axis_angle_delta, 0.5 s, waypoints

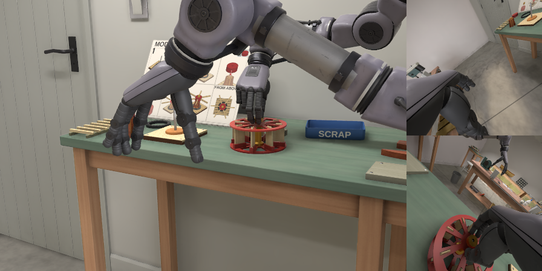R 502 -360 900, 1 -1 -100, -2 100 -1, 31, tips 14 24 124, 23 70 125, 5 70 125, -11 40 66, -27 38 59. L 456 264 989, 0 0 -100, -99 15 0, 96, tips 15 12 123, 26 -106 124, 5 -106 125, -16 -106 122, -40 -102 103. Base. Camera 121 875 1190, 39 -89 -25, -92 -39 -3

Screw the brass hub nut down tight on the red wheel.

right position: 0.2 0.1 0.1; rotation: 0.01 0.02 1.00 45.8; gripper: 1.8; thumb: 0.1 0.6 0.0; index: 0.0 -0.7 0.0; middle: 0.0 -0.7 0.0; ring: 0.0 0.0 -0.1; little: 0.0 0.0 0.0
left position: 0.0 0.0 0.0; rotation: -0.80 0.57 -0.21 0.1; thumb: 0.0 0.0 0.0; index: 0.0 0.0 0.0
base: 0.0 0.0 0.0
